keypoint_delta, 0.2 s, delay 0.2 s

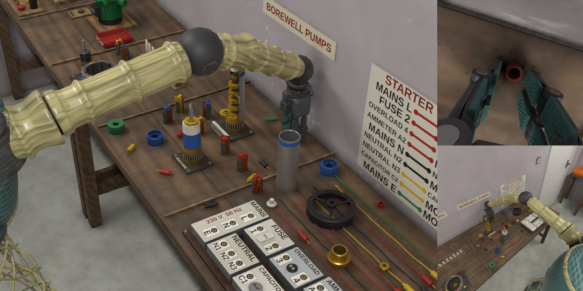R 230 1227 1727, -1 100 0, 49 0 -87, 32. Base. Camera 1248, 0 59 80, 100 1 0

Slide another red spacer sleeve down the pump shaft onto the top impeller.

R500500500517499472485499528 B500500500
